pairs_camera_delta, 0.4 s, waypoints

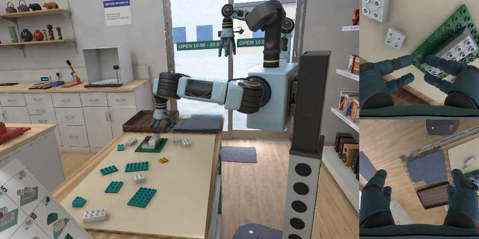R 270 -373 1379, 6 95 31, -53 29 -80, 112, tips 19 -66 131, 19 66 131, -19 66 131, -19 -66 131. L -83 69 1258, 5 95 31, -83 22 -51, 16, tips 19 16 110, 19 -16 109, -19 -16 109, -19 16 109. Base. Camera 518, -6 -95 -31

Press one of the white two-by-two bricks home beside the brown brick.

R: position x=+0 y=+0 z=+0 | L: position x=+61 y=+7 z=+21 rotation rx=+1.4 ry=+26.9 rz=+8.5 grip=+1 thumb thumb_x=+0 thumb_y=+0 thumb_z=-1 index index_x=+0 index_y=+0 index_z=+0 middle middle_x=+0 middle_y=-1 middle_z=+0 ring ring_x=+0 ring_y=+0 ring_z=+0
